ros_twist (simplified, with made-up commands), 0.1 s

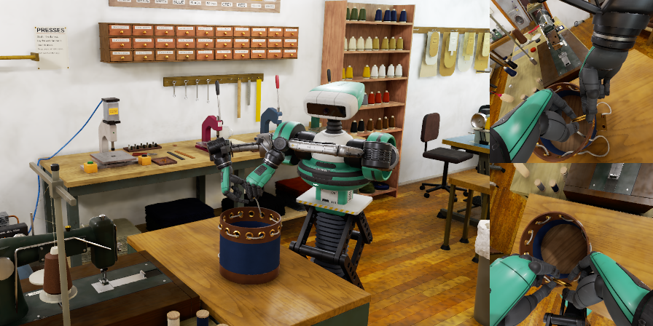R 467 -139 1101, -44 72 -53, 63 -17 -76, 8, tips 15 31 125, 15 64 126, 6 43 73, -10 41 62, -22 40 57. L 477 -103 1107, -23 -15 -96, -92 35 17, 0, tips 15 -37 124, 17 -56 126, 7 -45 63, -10 -43 56, -22 -42 51. Base. Camera 2010 835 1708, -81 -52 -25, -54 84 2

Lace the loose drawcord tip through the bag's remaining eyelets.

right_twist: {linear: {x: 0.007, y: -0.013, z: 0.008}, angular: {x: 0.00, y: 0.00, z: 0.00}}
right_gripper: {position: 0.008}
right_thumb: {thumb_x: 0.000, thumb_y: 0.000, thumb_z: 0.000}
right_index: {index_x: 0.000, index_y: 0.000, index_z: 0.000}
right_middle: {middle_x: 0.000, middle_y: 0.000, middle_z: 0.000}
right_ring: {ring_x: 0.000, ring_y: -0.001, ring_z: 0.011}
right_little: {little_x: 0.002, little_y: -0.006, little_z: 0.011}
left_twist: {linear: {x: 0.000, y: 0.000, z: 0.000}, angular: {x: 0.00, y: 0.00, z: 0.00}}
left_gripper: {position: 0.000}
left_thumb: {thumb_x: 0.000, thumb_y: 0.000, thumb_z: 0.000}
left_index: {index_x: 0.000, index_y: 0.000, index_z: 0.000}
left_middle: {middle_x: 0.000, middle_y: 0.000, middle_z: 0.000}
left_ring: {ring_x: 0.000, ring_y: 0.000, ring_z: 0.000}
left_little: {little_x: 0.000, little_y: 0.000, little_z: 0.000}
cmd_vel: {linear: {x: 0.000, y: 0.000}, angular: {z: 0.00}}
